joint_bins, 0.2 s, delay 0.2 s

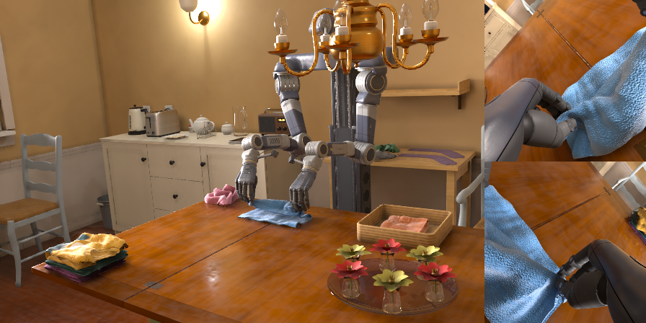R joints -45 30 52 79 -6 -65 -31, 558 -87 827, -2 0 -100, 93 36 -2, 0, tips 19 48 121, 22 62 128, 2 49 124, -13 47 122, -28 49 109. L joints -37 12 27 88 -12 -61 7, 520 115 811, 2 4 -100, -100 5 -2, 0, tips 20 -45 122, 22 -60 127, 6 -54 125, -13 -49 121, -28 -51 109. Torso joints 628. Base. Camera 2021 1115 1362, -75 -63 -19, -63 77 -7

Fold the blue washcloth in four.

132 132 127 118 123 134 132 0 128 128 128 128 128 128 128 128 128 128 128 128 128 128 128 133 130 129 122 140 131 112 0 128 128 128 128 128 128 128 128 128 128 128 128 128 128 128 128 128 128 128
